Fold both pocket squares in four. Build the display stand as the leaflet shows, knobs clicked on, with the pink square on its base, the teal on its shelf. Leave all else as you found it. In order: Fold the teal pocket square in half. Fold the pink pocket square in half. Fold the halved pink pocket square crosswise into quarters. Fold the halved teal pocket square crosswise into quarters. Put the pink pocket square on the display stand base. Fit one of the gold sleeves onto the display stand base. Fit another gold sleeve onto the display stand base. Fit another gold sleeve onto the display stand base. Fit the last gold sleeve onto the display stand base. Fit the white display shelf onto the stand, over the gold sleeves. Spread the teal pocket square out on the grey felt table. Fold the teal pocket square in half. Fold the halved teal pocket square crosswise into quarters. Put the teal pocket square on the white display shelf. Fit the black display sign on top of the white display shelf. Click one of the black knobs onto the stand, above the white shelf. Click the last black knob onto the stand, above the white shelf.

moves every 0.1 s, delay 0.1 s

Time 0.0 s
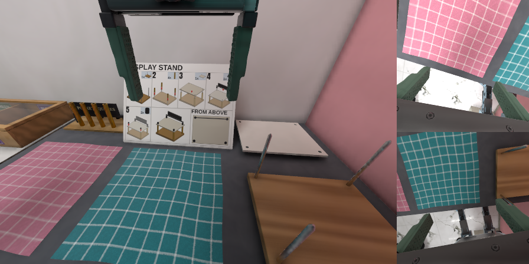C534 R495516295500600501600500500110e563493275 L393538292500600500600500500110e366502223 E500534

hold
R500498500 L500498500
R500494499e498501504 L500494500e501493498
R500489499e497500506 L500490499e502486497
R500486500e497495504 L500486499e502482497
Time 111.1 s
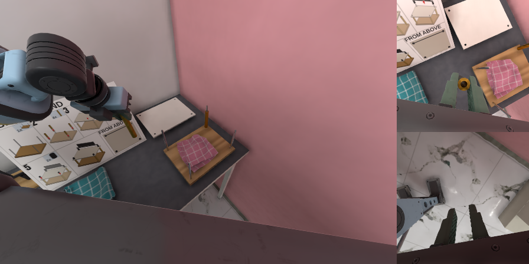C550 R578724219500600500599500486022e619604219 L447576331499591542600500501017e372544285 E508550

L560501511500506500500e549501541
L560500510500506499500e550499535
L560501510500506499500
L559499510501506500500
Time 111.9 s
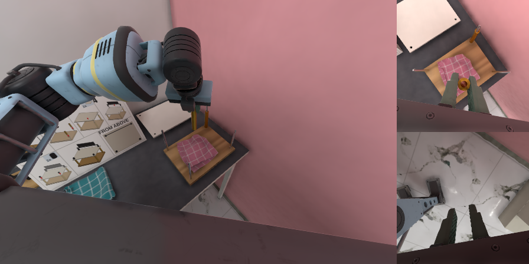C550 R578724219500600500599500486022e619604219 L500576340506591541599500484017e418545314 E508550

L560500511501506500500e554495504
L559500511500506499500e553496500
L557500510500506499500e552496496
L547500508501505499500
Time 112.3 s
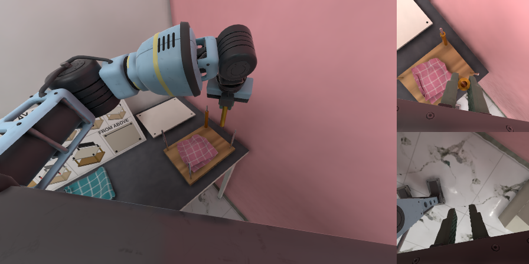C550 R578724219500600500599500486022e619604219 L526577344510591540597501476017e442542316 E508550

L533500507501504499500
L516500505
L504499502
hold
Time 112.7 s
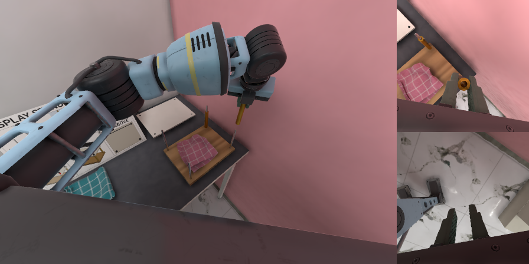C550 R578724219500600500599500486022e619604219 L539577347512591541596500471017e456541313 E508550

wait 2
L500500500
L500504499
L499510498
L499515498
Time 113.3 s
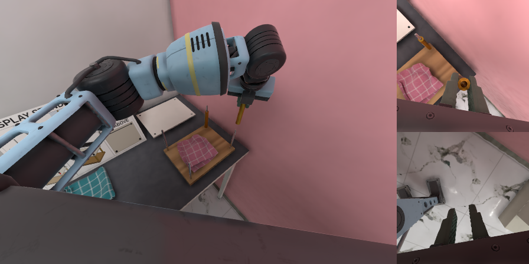C550 R578724219500600500599500486022e619604219 L538577347512591541596500471017e456542314 E508550

L500517499
L500515499
L500510499
L500508500
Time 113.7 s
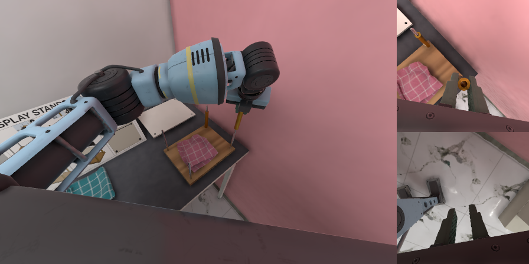C550 R578724219500600500599500486022e619604219 L538584346512591541596500471017e455546314 E508550

L500508500
L500506500
hold
hold
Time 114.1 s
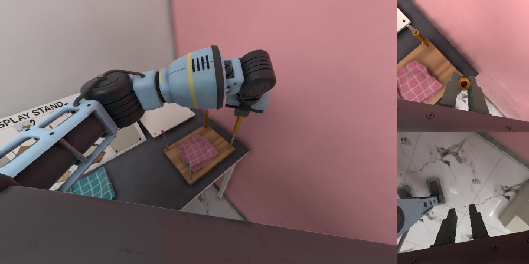C550 R578724219500600500599500486022e619604219 L538588346512591541596500471017e455548314 E508550

L500500500
hold
L500506500
L500517500e499506500
L500529499e499512500
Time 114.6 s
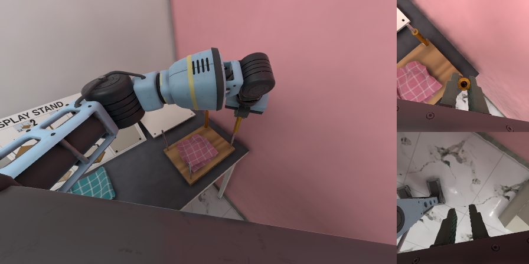C550 R578724219500600500599500486022e619604219 L538590346512591541596500471017e455548314 E508550

L499538499e499519499
L500542500e500522497
L500541500e501521496
L500536499e501518496
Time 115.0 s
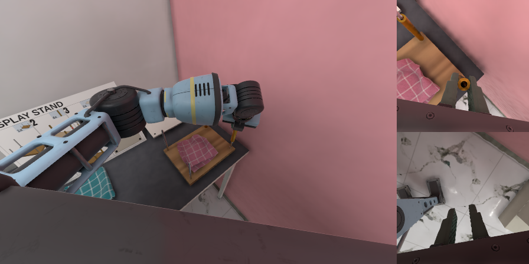C550 R578724219500600500599500486022e619604219 L538606346512591541596500471017e455556313 E508550

L500529499e501515497
L500520500
L500512500
L500505499500500500519
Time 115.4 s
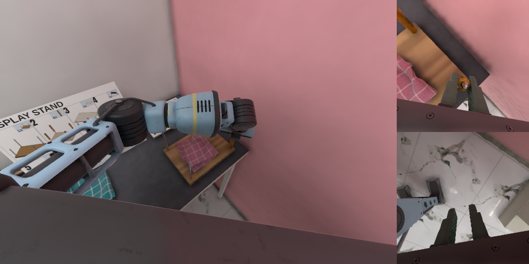C550 R578724219500600500599500486022e619604219 L538618346512591541596500471017e455562311 E508550

L500502499
hold
hold
hold
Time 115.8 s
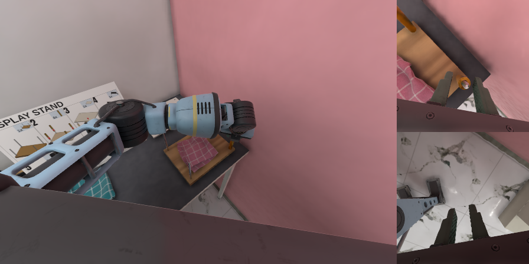C550 R578724219500600500599500486022e619604219 L538619346512590541596500471036e455563311 E508550

hold
L500484501
L499468500
L495455499500499500500
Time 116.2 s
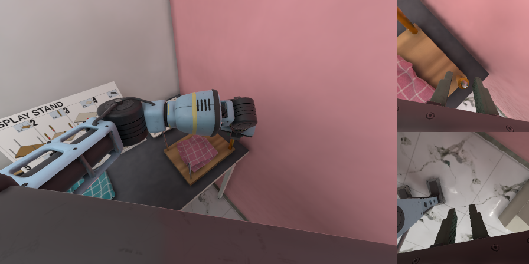C550 R578724219500600500599500486022e619604219 L538614346512590541596500471036e455562312 E508550

L487452497499498500500e488474507
L468466492498496500500e470482508
L451487487497495500500e454496506
L441498485496494500500e446503503
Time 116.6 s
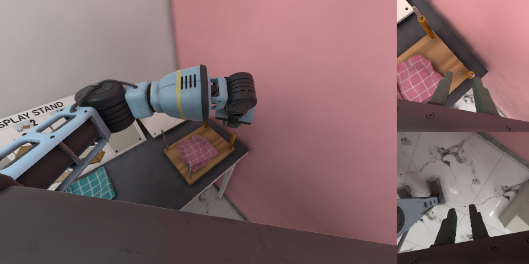C550 R578724219500600500599500486022e618604219 L528598343511591540597499475036e448553315 E508550

L440501484496493500500e445503499
L441502483496493500500e445504495
L441501483496493500500e446503490
L441502483495493500500e446502486
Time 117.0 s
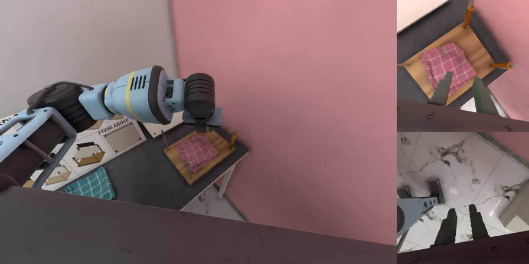C550 R578724219500600500599500486022e619604219 L503597336508593536599497485036e424554314 E508550

L440502483495493500500e445501482
L441502483496493500500e446501478
L441501483496493500500e447499474
L441501484496493500500e447497468
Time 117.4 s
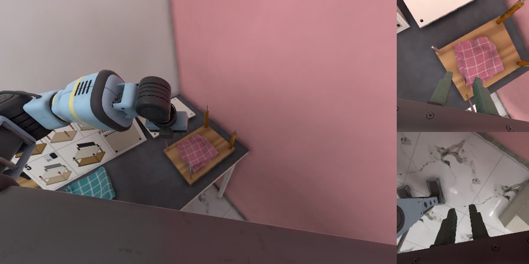C550 R578724219500600500599500486022e619604219 L477598329505595531600496495036e400555307 E508550

L442502484496493500500e449495463
L442501484496493500500
L442502483496493500500
L442500484496493500500
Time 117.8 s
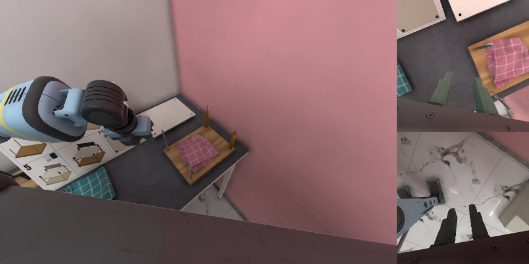C550 R578724219500600500599500486022e619604219 L451598322503596526600495506036e377553290 E508550

L443500484496493500500
L442500484496493500500
L442500484497494500500
L442500484497494500500
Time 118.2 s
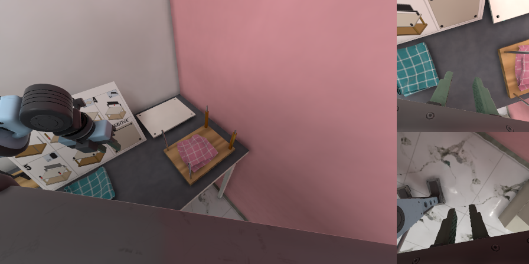C550 R578724219500600500599500486022e619604219 L425598315501598521599495516036e360548266 E508550

L443500484496493499500
L442500484496493499500
L442500485497493500500e496488449
L442500485497493500500e500492455
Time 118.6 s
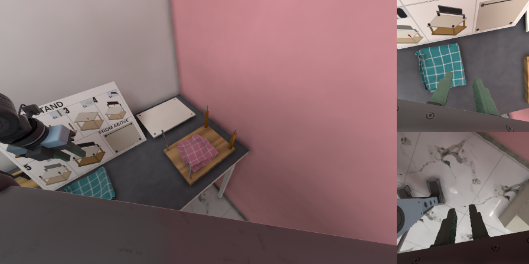C550 R578724219500600500599500486022e619604219 L399598308500599516596495526036e353540240 E508550

L442500485497493500500e502493460
L442500484496493500500
L442499484496493500500
L442501484496494500500
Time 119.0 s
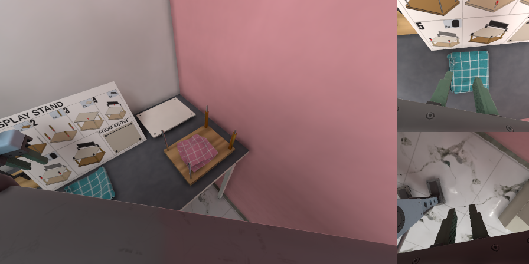C550 R578724219500600500599500486022e619604219 L374598301500599511593496537036e354536222 E508550

L442500484497494501500
L443499485497493501500e502500489
L442500484497493500500
L442501484496493500500
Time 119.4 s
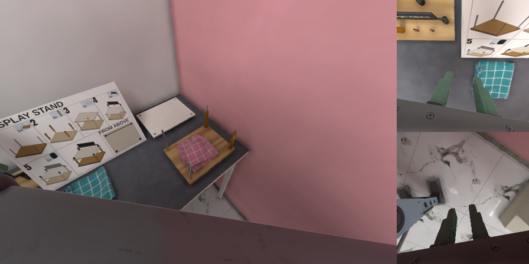C550 R578724219500600500599500486022e619604219 L348598294500600506589498546036e355534214 E508550

L442502484496494500500
L443506485497495500500
L443511485498495501500e497507512
L445518486499497501500
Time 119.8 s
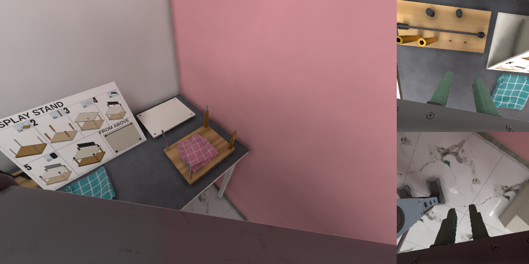C550 R578724219500600500599500486022e619604219 L323600286501600500585499553036e355534216 E508550

L449523487
L459521490
L471516494
L486509498
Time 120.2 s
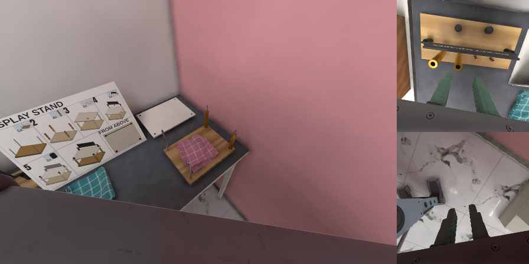C550 R578724219500600500599500486022e619604219 L303609281501600500584499555036e354538224 E508550

L496503499
hold
hold
L501508501
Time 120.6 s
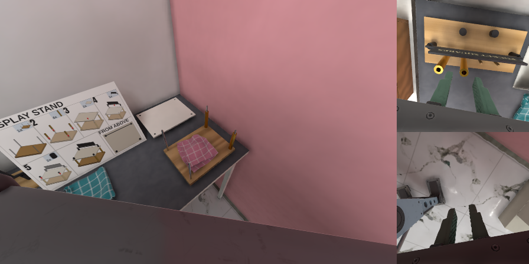C550 R578724219500600500599500486022e619604219 L300610280500600500584500555036e353539226 E508550

L501516502
L501522501
L500525500
L500521500
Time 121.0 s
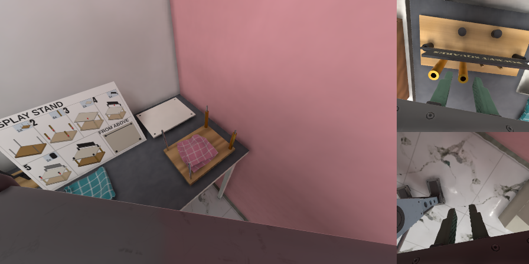C550 R578724219500600500599500486022e619604219 L301618281500600500584500555036e353540228 E508550

L500515500500499500500
L500507500
L501502500
hold
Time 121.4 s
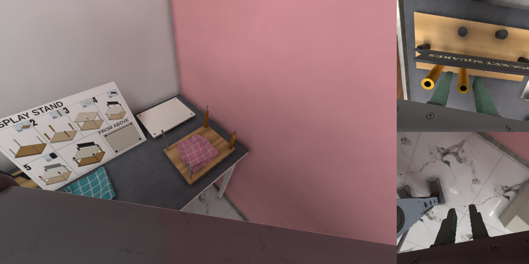C550 R578724219500600500599500486022e619604219 L301623281500600500583500555036e353541230 E508550

L500500500500500500464
hold
L500500500
hold
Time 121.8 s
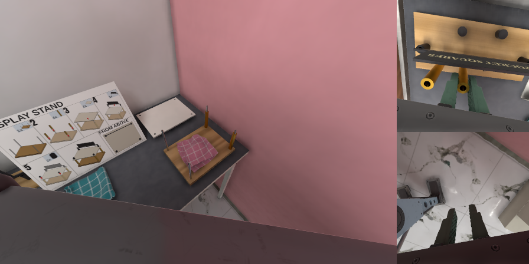C550 R578724219500600500599500486022e619604219 L301623281500600500583500555017e353541230 E508550

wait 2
L500485500
L502469501500501500500
L511459504500502500500
L523456509500504500500e502491481
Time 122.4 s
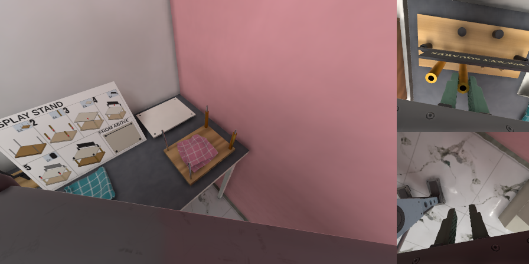C550 R578724219500600500599500486022e619604219 L301617281500600500584500555017e353540227 E508550

L535462513499506500500e503493481
L545469517500508499500
L548473518500509499500
L549474518500509499500
